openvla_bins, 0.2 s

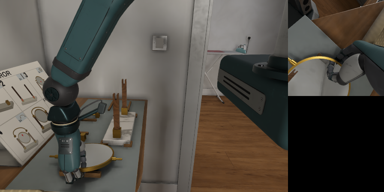R -177 196 550, 1 56 83, -4 83 -56, 20, tips 16 33 123, 21 66 124, 4 68 124. Base. Camera 417, 2 -95 -33

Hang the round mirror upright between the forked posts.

128 115 124 128 128 128 0 128 134 126 128 124 127 128 127 128 128 128 128
